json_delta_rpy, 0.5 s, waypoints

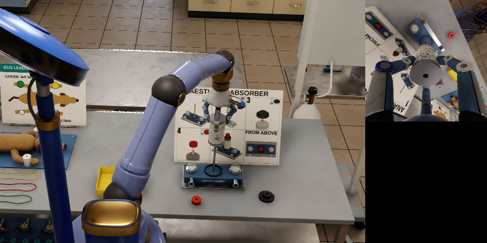R 469 -295 273, 0 0 -100, -37 93 0, 49, tips 0 -33 146, 27 16 146, -28 16 146. Base. Camera -1065 -146 1391, 81 -1 -59, 1 -100 3

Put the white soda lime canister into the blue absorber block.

{"arm": {"position": {"x": -0.2, "y": 0.5, "z": -12.2}, "grip": 0.24, "thumb": {"thumb_x": 0.0, "thumb_y": 20.5, "thumb_z": -8.0}, "index": {"index_x": -29.0, "index_y": -14.0, "index_z": -14.0}, "middle": {"middle_x": 28.0, "middle_y": -14.0, "middle_z": -13.0}}}
